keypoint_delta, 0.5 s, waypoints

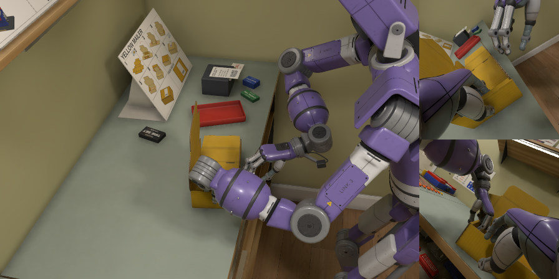R 102 1032 1143, -56 82 -9, -81 -57 -14, 39, tips 15 20 125, 24 73 125, 6 76 126, -10 40 66. L -24 1060 1075, -2 100 -2, -9 -2 -100, 3, tips 15 -46 123, 23 -65 124, 6 -64 123, -10 -44 56. Base. Camera 1921, -2 61 79, 100 4 0

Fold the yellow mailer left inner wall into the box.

R425442618575515493574550470t500500500i500500500m500498500r500500499 L498516497504501510504500502t505469483i499513496m500513495r500501500 B500500500
